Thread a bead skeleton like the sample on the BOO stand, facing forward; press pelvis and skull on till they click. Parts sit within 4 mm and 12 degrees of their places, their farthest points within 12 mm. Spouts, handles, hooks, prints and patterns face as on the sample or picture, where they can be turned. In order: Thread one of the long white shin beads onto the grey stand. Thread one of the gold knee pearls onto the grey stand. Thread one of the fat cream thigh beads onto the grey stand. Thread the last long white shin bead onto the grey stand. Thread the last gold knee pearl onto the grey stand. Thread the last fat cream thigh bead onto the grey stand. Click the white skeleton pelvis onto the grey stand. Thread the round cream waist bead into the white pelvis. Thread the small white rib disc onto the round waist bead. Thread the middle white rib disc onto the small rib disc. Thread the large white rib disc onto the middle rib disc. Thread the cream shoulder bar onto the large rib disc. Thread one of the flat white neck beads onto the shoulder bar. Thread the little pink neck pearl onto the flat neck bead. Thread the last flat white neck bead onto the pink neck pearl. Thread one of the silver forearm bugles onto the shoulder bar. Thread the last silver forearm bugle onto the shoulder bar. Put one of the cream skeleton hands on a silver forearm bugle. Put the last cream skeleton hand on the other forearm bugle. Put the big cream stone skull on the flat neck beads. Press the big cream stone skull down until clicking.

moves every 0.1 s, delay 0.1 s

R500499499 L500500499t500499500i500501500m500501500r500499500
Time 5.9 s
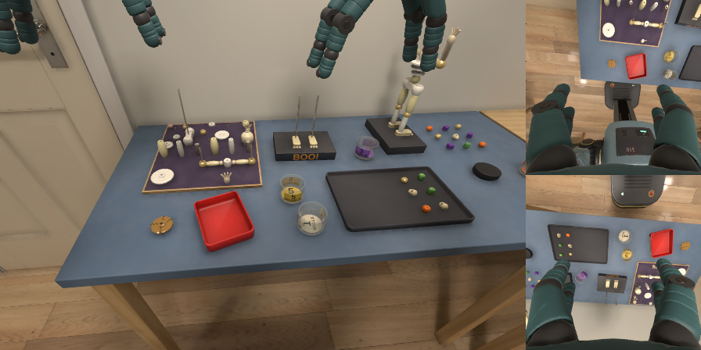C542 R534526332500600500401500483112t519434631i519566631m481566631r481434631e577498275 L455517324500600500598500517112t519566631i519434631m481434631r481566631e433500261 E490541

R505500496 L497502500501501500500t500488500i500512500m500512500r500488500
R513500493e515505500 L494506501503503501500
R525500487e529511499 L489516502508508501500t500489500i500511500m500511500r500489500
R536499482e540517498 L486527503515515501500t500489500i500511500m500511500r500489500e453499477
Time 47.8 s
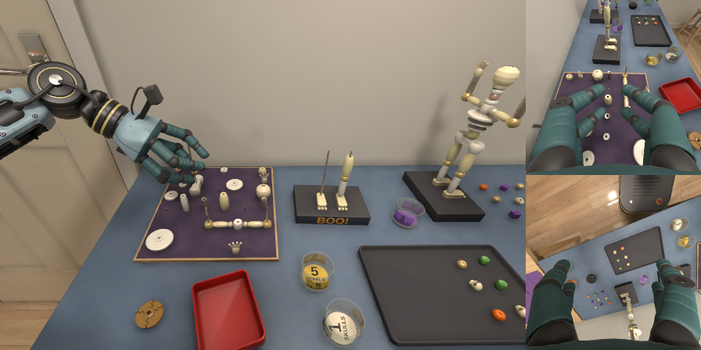C537 R596525283500600500406500534112t519434631i519566631m481566631r481434631e607507217 L469567347579561501501500400021t519518631i519481631m481481631r481519631e386553284 E520537

L486532505
L494521502
hold
hold
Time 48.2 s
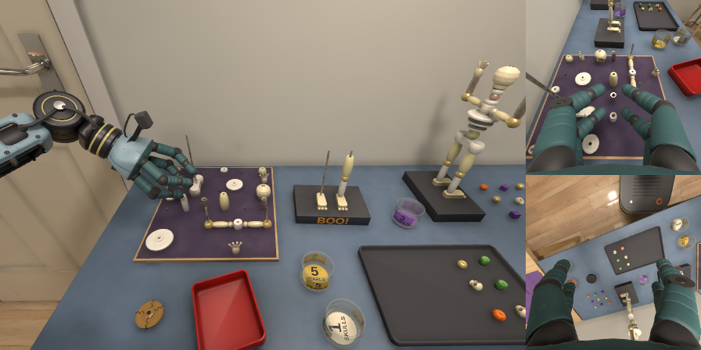C537 R596525283500600500406500534112t519434631i519566631m481566631r481434631e607507217 L463577350579561500501500400021t519518631i519481631m481481631r481519631e385555282 E520537

hold
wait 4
L501499498
hold
hold
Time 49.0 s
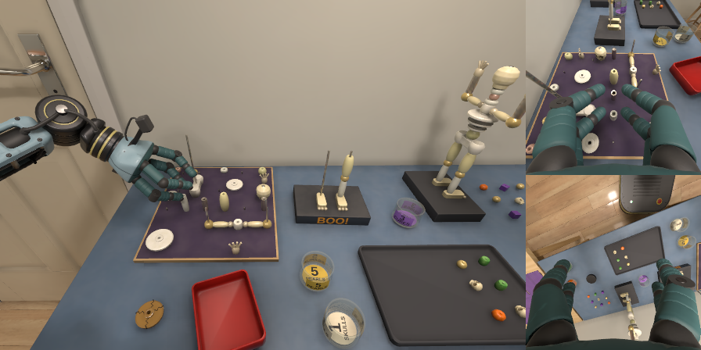C537 R596525283500600500406500534112t519434631i519566631m481566631r481434631e607507217 L463579350579562501501500400021t519518631i519481631m481481631r481519631e385555282 E520537

L501499499
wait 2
L500507499
L499514499500501500500
L499517499
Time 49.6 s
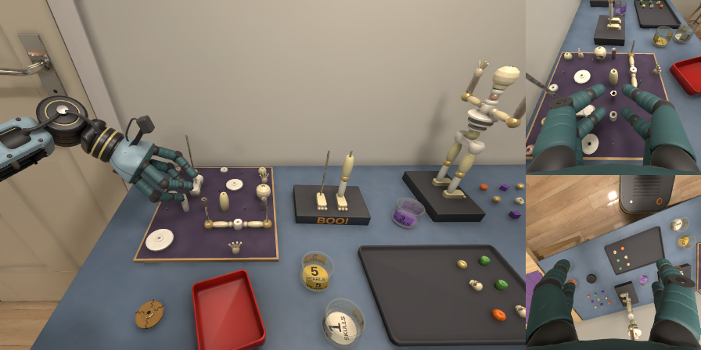C537 R596525283500600500406500534112t519434631i519566631m481566631r481434631e607507217 L463580350579562500501500400021t519518631i519481631m481481631r481519631e385555282 E520537

L500515500
L500509499
L500504499
L500501499
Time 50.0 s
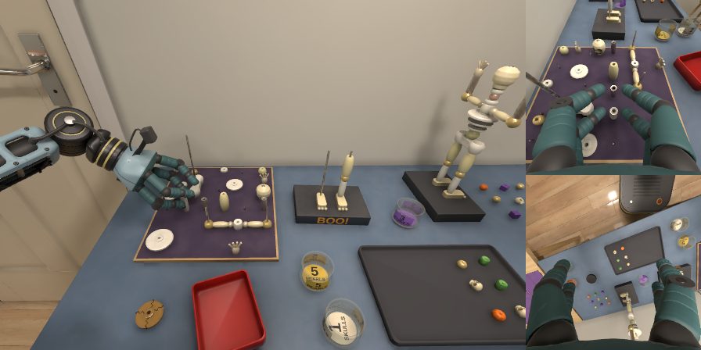C537 R596525283500600500406500534112t519434631i519566631m481566631r481434631e607507217 L463584350579561500500500400021t519518631i519481631m481481631r481519631e385555282 E520537

Lt500494500i500505500m500504500r500496500
hold
Lt500495500i500505500m500504500r500496500
Li500504500m500504500r500496500
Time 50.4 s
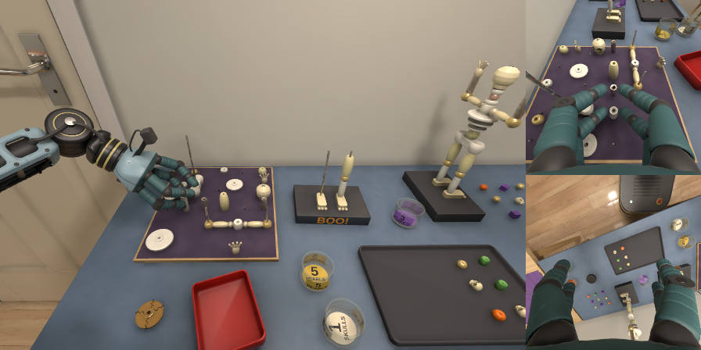C537 R596525283500600500406500534112t519434631i519566631m481566631r481434631e607507217 L462585350579561500500500400014t519514631i519484631m481484631r481516631e385555282 E520537

Lt500496499i500505499m500505499r500495499
Lt500499500i500501500m500502500r500498500
Lm500502500r500498500
L500500499
Lt500501500
Lm500503500r500497500
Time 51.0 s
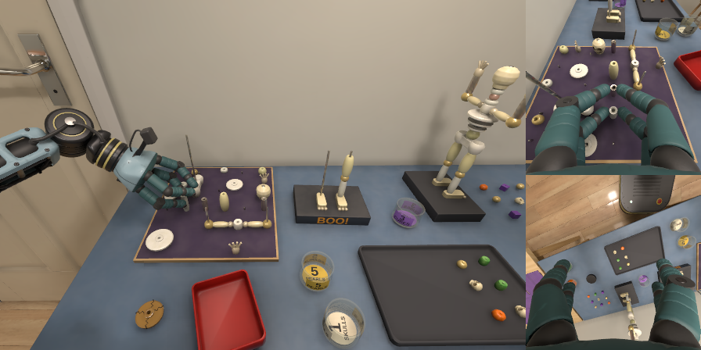C537 R596525283500600500406500534112t519434631i519566631m481566631r481434631e607507217 L462585350579561500500500400007t519511631i519488631m481487631r481514631e385555282 E520537

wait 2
L501498499m500503499r500497499
L501493499
L501485499m500504499r500496499
L504473499
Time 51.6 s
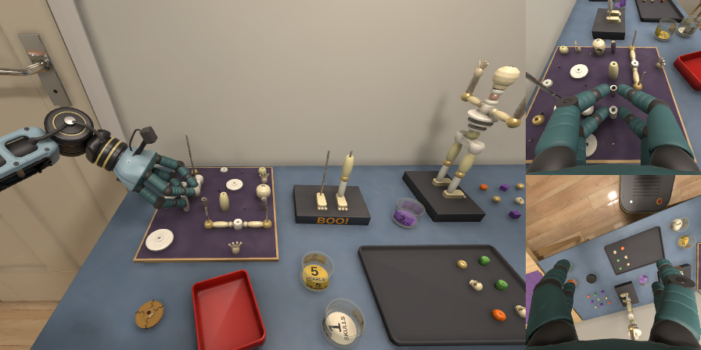C537 R596525283500600500406500534112t519434631i519566631m481566631r481434631e607507217 L463584350579562500500500400008t519512631i519488631m481487632r481513632e385555282 E520537

L509462499m500504498r500496498
L522454500
L534451501
L547455501m500504498r500495498
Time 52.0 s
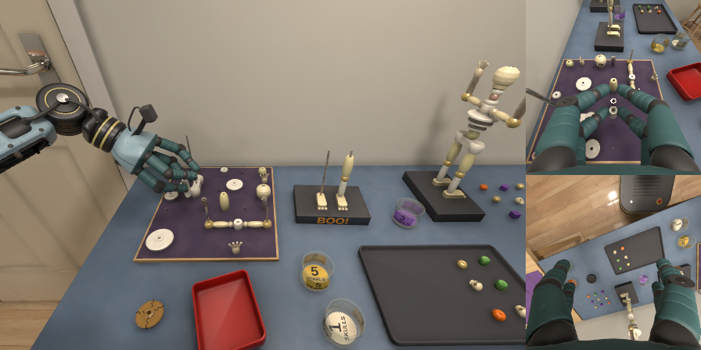C537 R596525283500600500406500534112t519434631i519566631m481566631r481434631e607507217 L465574350579562500500500400008t519512631i519488631m481487632r481513632e386554284 E520537

L555461501
L561468501m500505498
L564473502e528483535
L565476502r500495498e531481534
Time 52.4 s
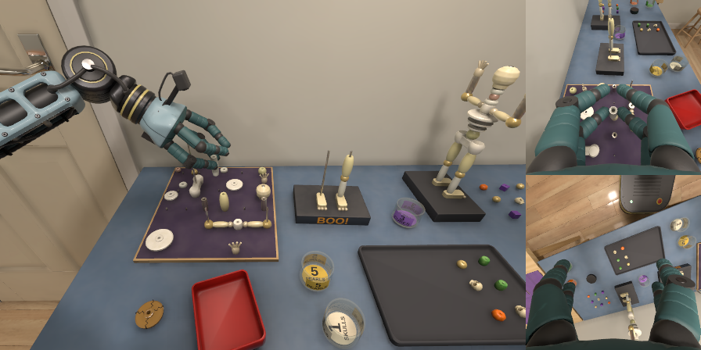C537 R596525283500600500406500534112t519434631i519566631m481566631r481434631e607507217 L483560351578562500500500400008t519512631i519488631m481487631r481513631e392550294 E520537

L566478502e535479533
L566479502r500494498e539479532
L567480501m500506498e542479530
L567479501
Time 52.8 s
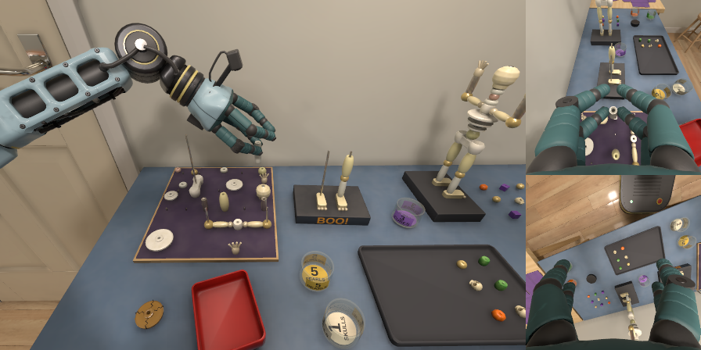C537 R596525283500600500406500534112t519434631i519566631m481566631r481434631e607507217 L504553352578562499500499400008t519512631i519488631m481487631r481513631e403543305 E520537

L566480502
L562482502
L555486502
L543493501r500494498
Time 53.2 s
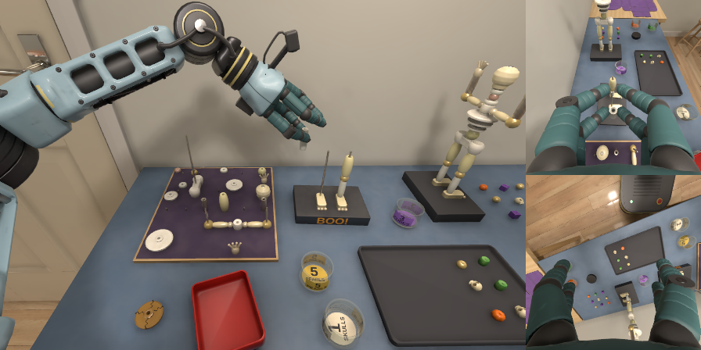C537 R596525283500600500406500534112t519434631i519566631m481566631r481434631e607507217 L522548352578562499500499400008t519512631i519488631m481487631r481513631e418537314 E520537

L530500500
L517503500m500507498
Lr500493498
hold
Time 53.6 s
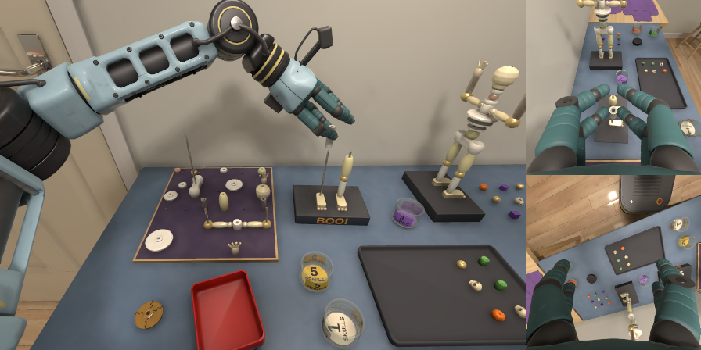C537 R596525283500600500406500534112t519434631i519566631m481566631r481434631e607507217 L534547353579562499500499400008t519512631i519488631m481487631r481513631e427535317 E520537

hold
Lm500507498
hold
hold
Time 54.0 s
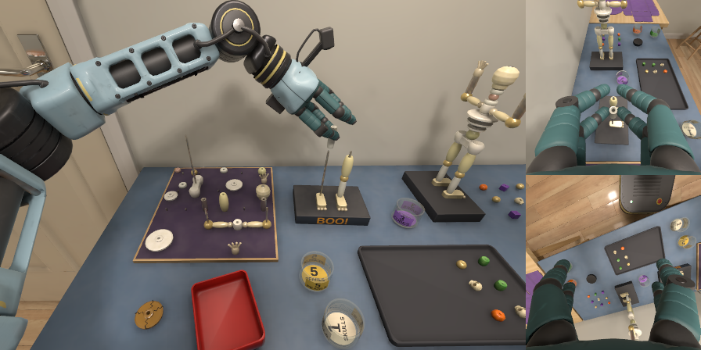C537 R596525283500600500406500534112t519434631i519566631m481566631r481434631e607507217 L535547353579562500500500400008t519512631i519488631m481487631r481513631e427535317 E520537

hold
L498500499
Lr500492497
Lm500508497
hold
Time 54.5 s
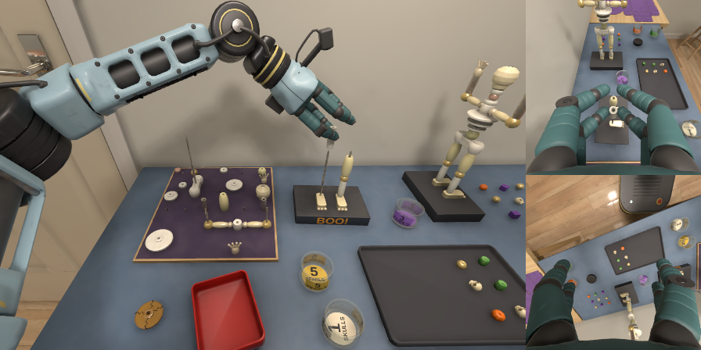C537 R596525283500600500406500534112t519434631i519566631m481566631r481434631e607507217 L535547353579562500500500400008t519512631i519488631m481487632r481513631e427535317 E520537

hold
L499500500
L499502501
L499504501
L499507500
L499508499
